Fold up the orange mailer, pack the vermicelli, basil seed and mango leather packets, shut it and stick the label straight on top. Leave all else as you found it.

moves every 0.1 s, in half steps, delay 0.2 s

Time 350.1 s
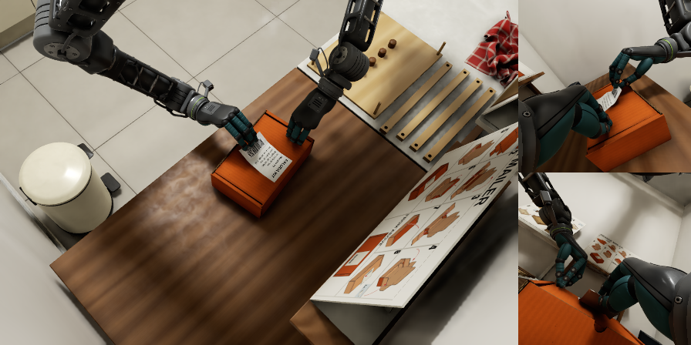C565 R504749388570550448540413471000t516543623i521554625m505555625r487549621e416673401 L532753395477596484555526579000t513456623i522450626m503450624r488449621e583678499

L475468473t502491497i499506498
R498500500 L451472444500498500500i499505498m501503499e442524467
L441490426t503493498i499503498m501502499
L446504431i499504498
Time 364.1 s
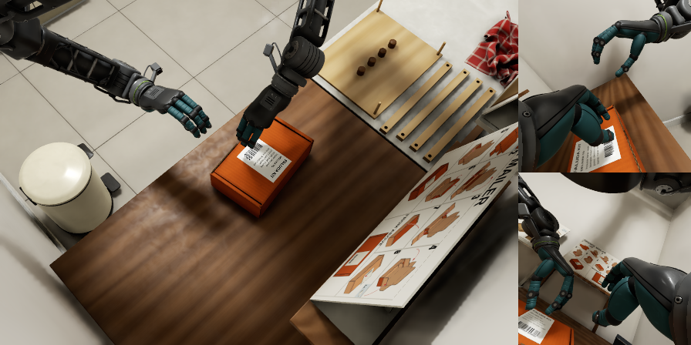C565 R475725381570550448540413470050t515515624i521579625m504580625r487580622e394646387 L507740393477596485555526580040t515481625i522426627m503425626r487426623e558675503

L559440580m500499500e566432577
L544456561e553444555
L522478530e527472526
Le505494505
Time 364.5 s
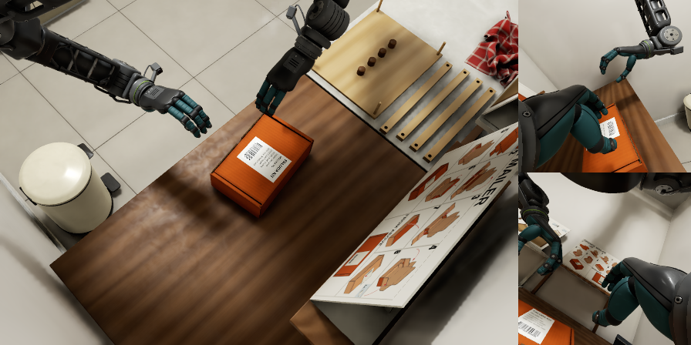C565 R476725381570550448540413470050t515515624i521579625m504580625r487580622e394646387 L519728409477596485555526580049t515485624i521421626m504420625r487420622e570663518

hold
hold
hold
hold
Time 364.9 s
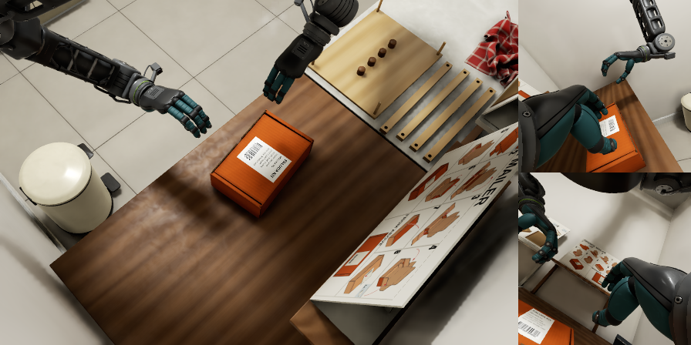C565 R476725381570550448540413470050t515515624i521579625m504580625r487580622e394646387 L520726411477596485555526580050t515485624i521421626m504420625r487420622e571662519

hold
hold
hold
hold
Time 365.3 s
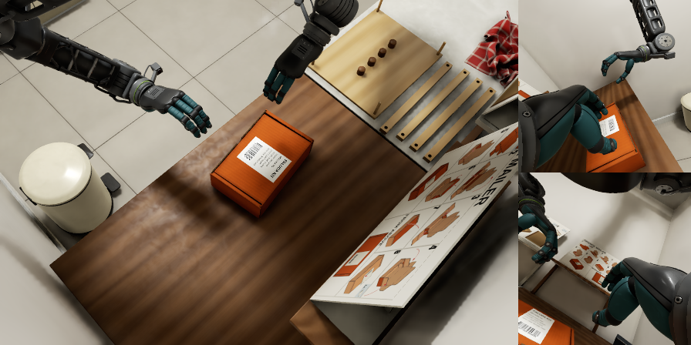C565 R476725381570550448540413470050t515515624i521579625m504580625r487580622e394646387 L520726411477596485555526580050t515485624i521421626m504420625r487420622e571662519

hold
hold
hold
hold
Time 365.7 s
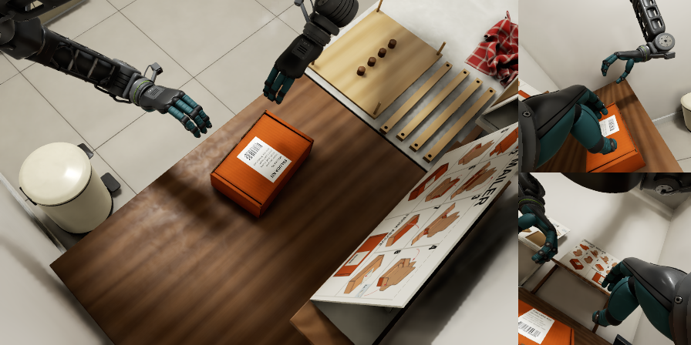C565 R476725381570550448540413470050t515515624i521579625m504580625r487580622e394646387 L520726411477596485555526580050t515485624i521421626m504420625r487420622e571662519

done
